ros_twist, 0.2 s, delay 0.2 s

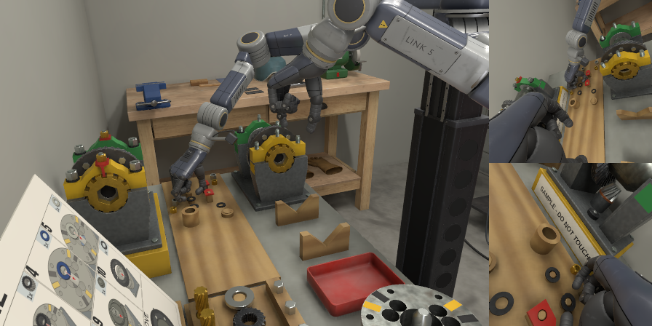R 617 -106 12, 1 1 -100, 87 50 2, 20, tips 16 22 106, 17 72 108, 6 43 74, -10 40 66, -21 39 60. L 439 201 290, 0 0 -100, -50 86 0, 28, tips 15 -17 124, 15 -76 125, 6 -44 74, -10 -40 66, -21 -39 60. Base. Camera 720 835 505, -25 -89 -39, -96 29 -5

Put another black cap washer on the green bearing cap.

right_twist: {linear: {x: 0.000, y: 0.000, z: 0.000}, angular: {x: 0.00, y: 0.00, z: 0.00}}
right_gripper: {position: 0.021}
right_thumb: {thumb_x: 0.000, thumb_y: 0.000, thumb_z: 0.000}
right_index: {index_x: 0.000, index_y: 0.000, index_z: 0.000}
right_middle: {middle_x: 0.000, middle_y: 0.000, middle_z: 0.000}
right_ring: {ring_x: 0.000, ring_y: 0.000, ring_z: 0.000}
right_little: {little_x: 0.000, little_y: 0.000, little_z: 0.000}
left_twist: {linear: {x: 0.000, y: 0.000, z: 0.000}, angular: {x: 0.00, y: 0.00, z: 0.00}}
left_gripper: {position: 0.027}
left_thumb: {thumb_x: 0.000, thumb_y: 0.000, thumb_z: 0.000}
left_index: {index_x: 0.000, index_y: 0.000, index_z: 0.000}
left_middle: {middle_x: 0.000, middle_y: 0.000, middle_z: 0.000}
left_ring: {ring_x: 0.000, ring_y: 0.000, ring_z: 0.000}
left_little: {little_x: 0.000, little_y: 0.000, little_z: 0.000}
cmd_vel: {linear: {x: 0.000, y: 0.000}, angular: {z: 0.00}}
